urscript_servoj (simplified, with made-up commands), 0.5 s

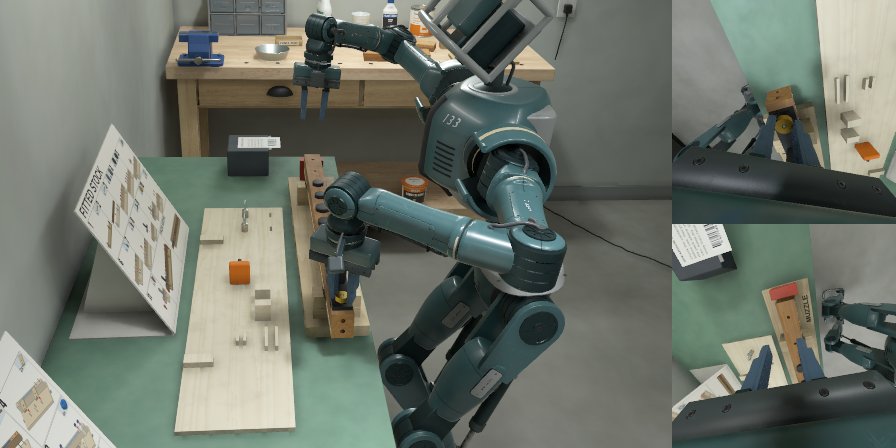R joints 116 75 -93 118 -73 99 -44, 373 -312 1082, 8 9 -99, -100 1 -8, 35. L joints 104 84 -97 118 -77 90 -83, 357 346 991, -1 -16 -99, 88 -47 7, 23. Torso joints 381. Base. Camera 489 1491 1733, -9 -88 -47, -100 8 3
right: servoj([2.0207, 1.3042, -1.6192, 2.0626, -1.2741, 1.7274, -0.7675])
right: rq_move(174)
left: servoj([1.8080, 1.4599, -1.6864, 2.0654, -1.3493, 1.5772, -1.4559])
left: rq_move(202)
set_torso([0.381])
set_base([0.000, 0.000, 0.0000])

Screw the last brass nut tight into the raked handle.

right: servoj([2.0260, 1.3021, -1.6230, 2.0610, -1.2722, 1.7277, -0.7672])
left: servoj([1.7947, 1.4670, -1.6685, 2.0710, -1.3594, 1.5725, -2.4986])
left: rq_move(215)
set_base([0.000, 0.000, 0.0001])
